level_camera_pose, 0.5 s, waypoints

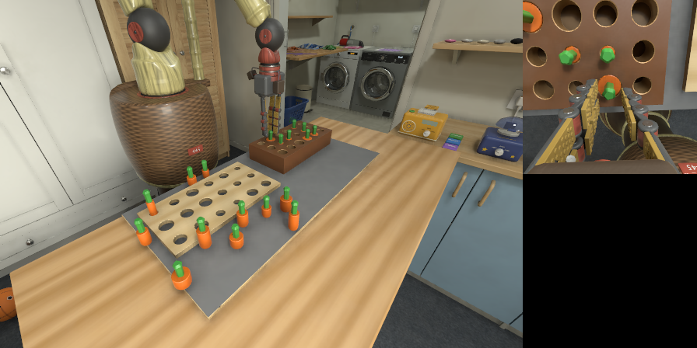R 22 314 759, 0 100 0, -68 0 -73, 29. Camera 419, -1 55 83, 100 2 0
R506579440500600500432500427029

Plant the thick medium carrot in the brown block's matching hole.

R507566429500600500432500427029
